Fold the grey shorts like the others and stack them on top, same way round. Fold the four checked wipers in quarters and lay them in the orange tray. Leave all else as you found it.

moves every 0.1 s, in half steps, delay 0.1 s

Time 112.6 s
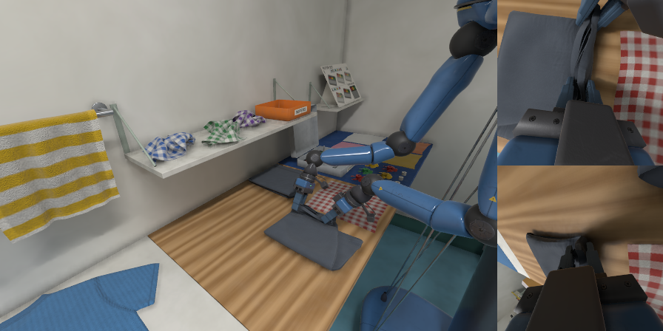C524 R539649459461586468558550564026e637579458 L565647438445579527566521572026e624586348

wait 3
R500500500
R502500501502500499500 L502500501
R505502505505500497500 L505500505501498498500
R511502510508500492500 L510502508501498496500
R514502515510500489500 L514504513500500494500
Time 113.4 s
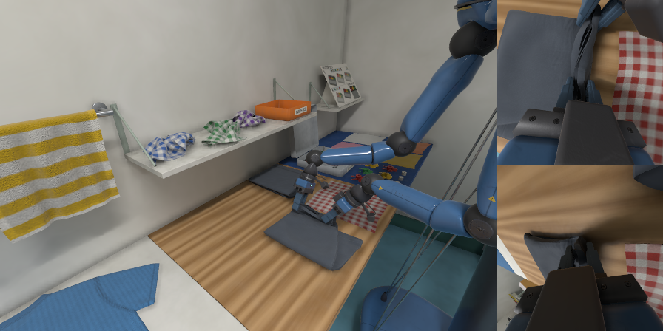C524 R540649460463588470559547565026e638579458 L565647439446579528566519573026e624586348

R518504522513500488500 L519504518504500491500
R523504525517500485500 L524504520504500491500
R525504524513500488500 L525504522502500493500
R523502525508500492500 L525502524503500497500
R523502525507500494500 L525502524
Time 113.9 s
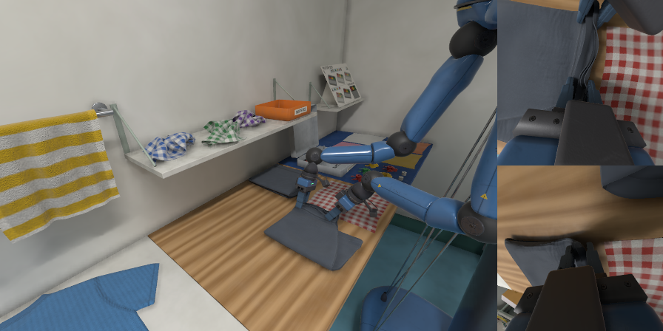C524 R546650466473594481564532570026e638580458 L571649444451582529567513573026e623586351

R523502525507500494500 L525504524501500498500
R524502527507500494500 L525502522503500497500
R524500527507500494500 L522498521503500497500
R520490521507500494500 L519488516
R517478516507500494500 L515478510503500497500
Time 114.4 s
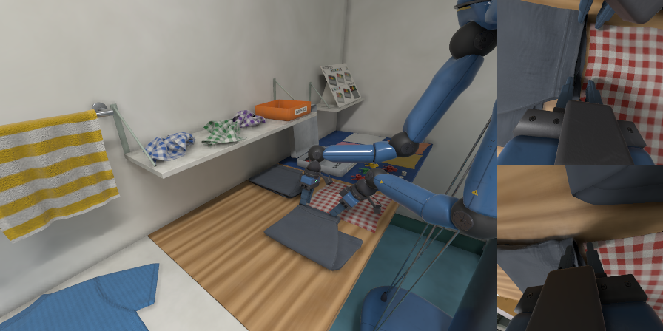C524 R553650473479597487565524572026e641581459 L578649450453582531567510574026e622586355

R513472509505500495500 L512470505
R510468506503500497500 L508468500501500498500
R507468504503500497500 L506468500
R505470503 L506470500
R502474501501500498500 L504474499
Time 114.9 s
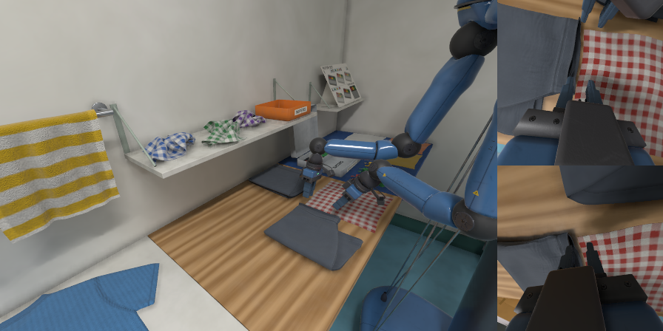C524 R555642475482598491566519573026e642581458 L580640451454583533567508574026e622586354

R502480501 L502478499502500499500
R502486499 L502484499
R500492500 L500492500
R500496500 L500496500
hold
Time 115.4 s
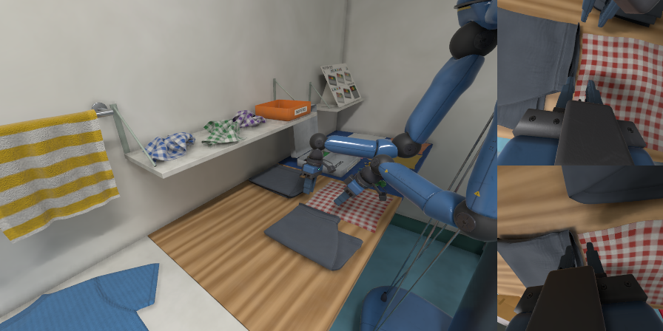C524 R556638476483598491566518573026e643581458 L581636451454582533567507574026e622586353

hold
hold
B501503498
B503513491
B506526481
B510539472
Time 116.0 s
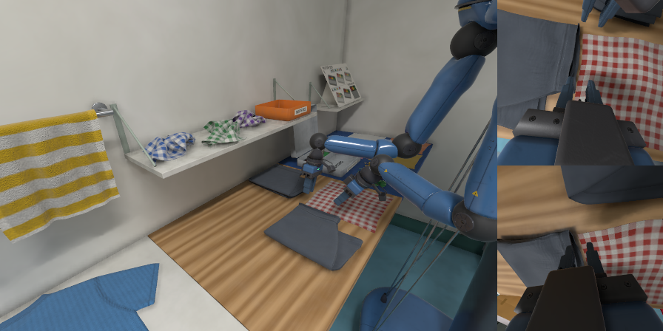C524 R556638476482598491568518571026e642581457 L580636451455582534568508573026e620586352

B513549465
B514555461
B515557459
R500500500 B515556459
B514551462
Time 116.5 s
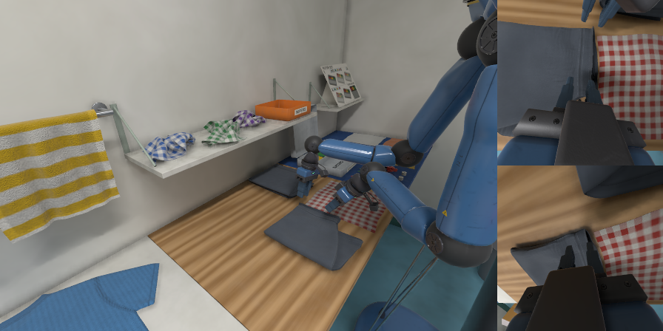C524 R547638468482598495577518561026e631581439 L568636440460582541578507562026e596586338

R503500503500500500500 B512543468
B509533475
B505521484
hold
hold
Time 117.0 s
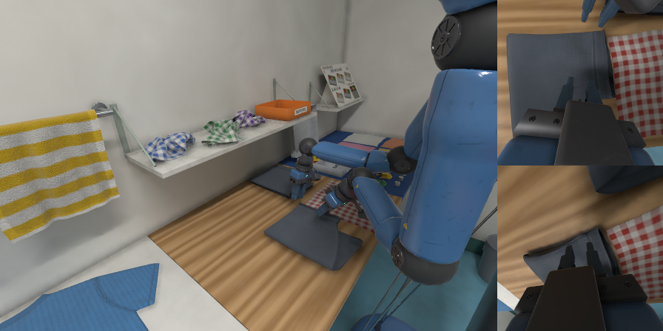C524 R541638464482598497583517553026e621581426 L559636434465583544584506554026e574586329

hold
hold
hold
hold
hold
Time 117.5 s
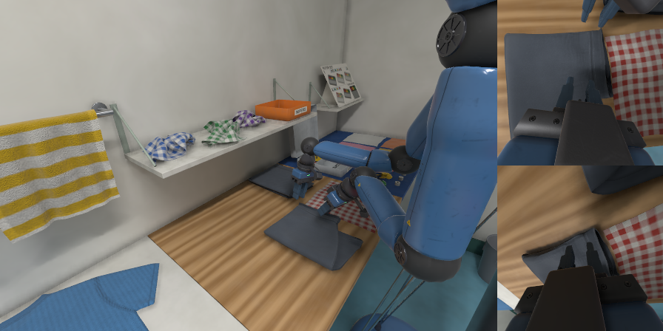C524 R543638465481598496583518553026e622581426 L560636435464582544584507554026e575586330

R500500500
hold
hold
R501498504500498500500 L498498499
R502496506500494500504 L493496498498502501503
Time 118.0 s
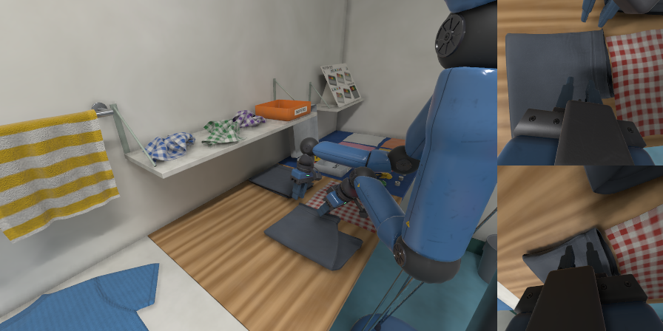C524 R542638465481598496583518554026e621581426 L560636435464582544584507554026e574586329

R503494510502488501500 L488494495496506499500
R504492514504482501508 L484490494496508499507
R507488519504476501500 L479486491495510497500
R508484523504470501504 L473484491493512498504
R508484521504466501500 L471484491491514498500
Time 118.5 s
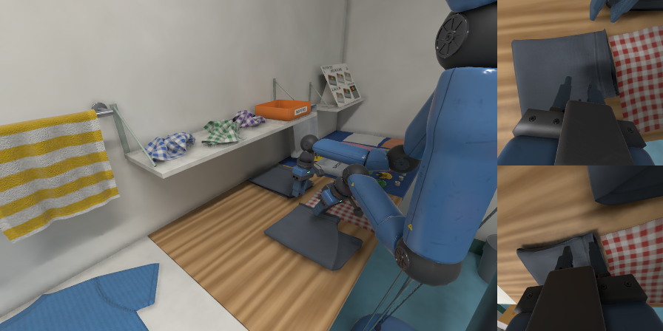C524 R543635469481598496572517567038e621581427 L555633433469585543587508548037e574586328

R505486517504466501504 L470486489491514498505
R504488515504466501500 L469486492491512498500
R503488512504466501505 L469486492491512498504
R503486510505468503500 L471486493491514498500
R502486508505468503504 L471488491491514498504
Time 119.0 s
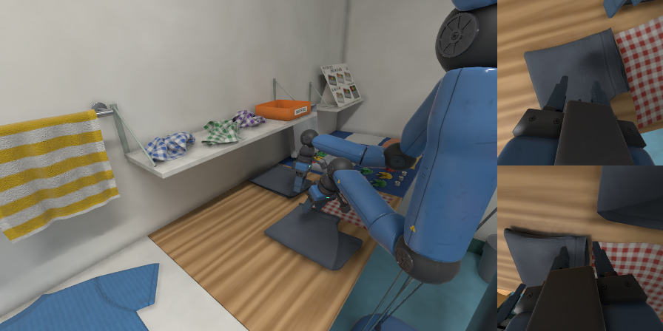C524 R544632473482598494546514588047e620580430 L547629431476589539593510535046e575586329

R503490505504466501500 L469488494491512498500
R503490503504466501504 L470488496491512498505
R501492502504466501500 L472492495491514498500
R501492502504466501505 L472494495491514498504
R501492502504466501500 L472494495491514498500
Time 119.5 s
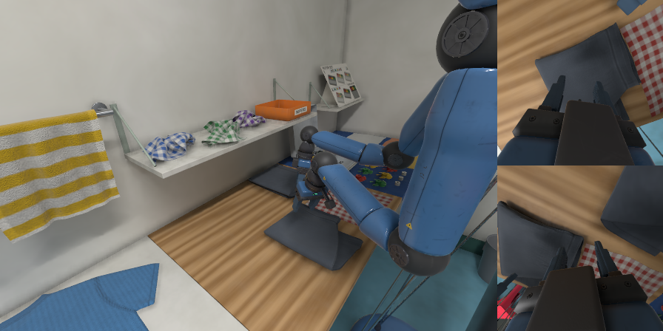C524 R545629475482598492514510598059e619579431 L539627429483592535597510521059e574586334

R500492500505466503505 L472496495491514498505
R499494498505468503500 L474498497491520498500
R498496494504470501505 L475498499493528498505
R495496491502470501500 L475498499496532499500
R494496485501470502505 L475500499494532500506
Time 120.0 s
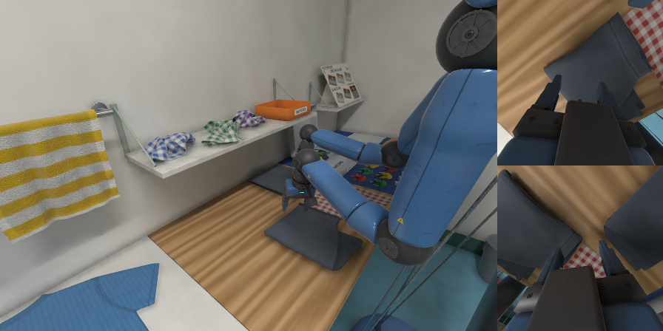C524 R545627474483598491483506598070e618579432 L531626428492595530600509500069e570586339

R492496479503470503500 L475498500493532498500
R491496473503470503505 L475498500493534498505
R490496470501470502500 L475498500495534497500
R487496466501470502506 L475500500495532497505
R486496462503470503500 L475500500493532498500
